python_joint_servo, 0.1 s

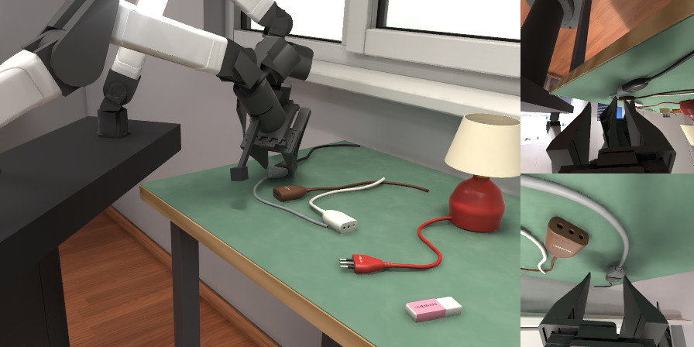R joints 51 63 46 29 76 -17, 442 213 33, 23 66 -72, -95 30 -3, 56. L joints -20 22 106 66 43 -102, 380 315 62, 10 -75 -66, 98 20 -9, 56. Camera 608 -708 353, -20 92 -34, 97 22 3
right.servo_j([0.886, 1.095, 0.797, 0.508, 1.331, -0.295])
right.gripper.move(0.056)
left.servo_j([-0.351, 0.393, 1.847, 1.147, 0.747, -1.785])
left.gripper.move(0.056)

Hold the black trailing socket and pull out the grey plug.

right.servo_j([0.904, 1.059, 0.886, 0.410, 1.332, -0.249])
